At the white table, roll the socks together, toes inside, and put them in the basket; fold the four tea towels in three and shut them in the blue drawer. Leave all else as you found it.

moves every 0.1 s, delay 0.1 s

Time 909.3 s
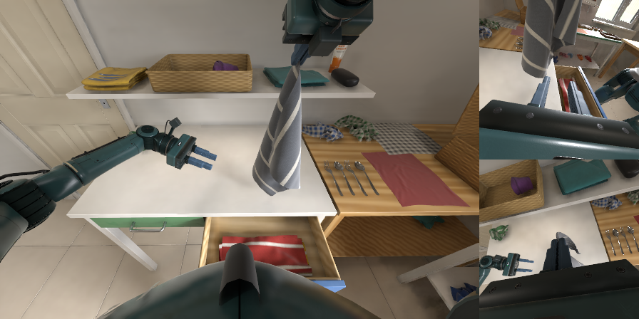C543 R527521348493568573600502508002e600500283 L478595346593531478477500403034e396567290 E500543

R500500493499483500500 L505494499500505500500
R500500493499483500500 L505494498500505500500
R500500492499482500500 L505494497500506500500
R500500492499482500500 L505495498500505500500
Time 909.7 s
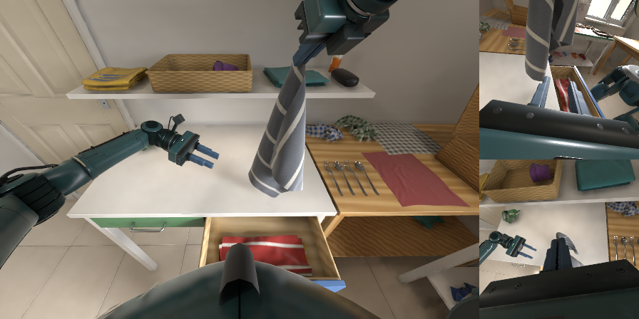C543 R527521345475569568595502532002e607505280 L480593345591531471470500405034e400566293 E500543

R500500493500483499500 L505495499500505500500
R500500493499483499500 L505494498500505500500
R500500493499482500500 L504494498500505500500
R500500493499483500500 L504494498500506500500
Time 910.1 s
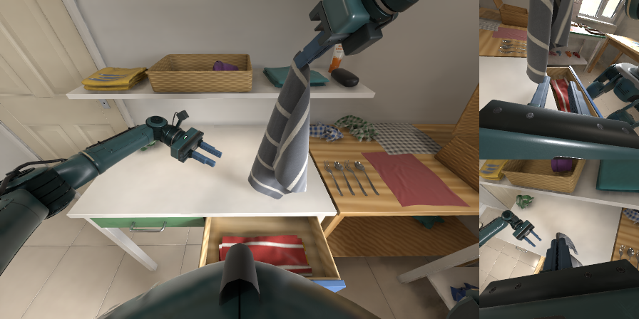C543 R527521341460570559584502555002e612511278 L482590344588531464462500407034e403564295 E500543

R500500493499484500500e506507496 L505495499500506500500
R500500493499485500500 L505495498500505500500
R500500495500488500500 L503497498500503500500
R500500496500492500500 L502497499500502500500
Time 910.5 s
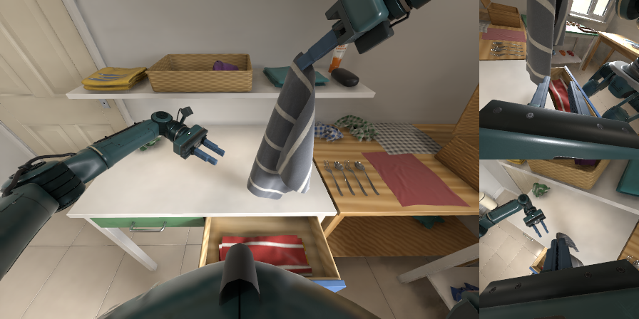C543 R527521338447571547569503573002e614514277 L484588343585531457455500411034e407563298 E500543

hold
hold
hold
hold
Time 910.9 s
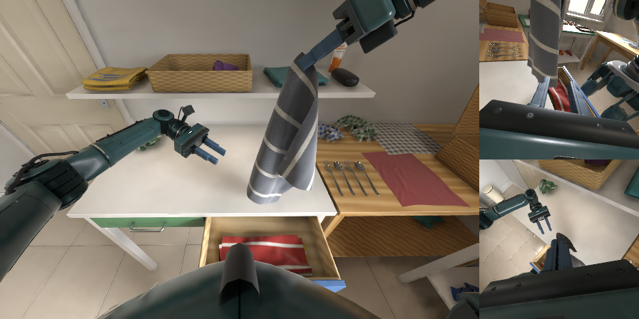C543 R527521337444571543563503577002e615515277 L484587343584531456453500411034e408563299 E500543

hold
hold
hold
hold
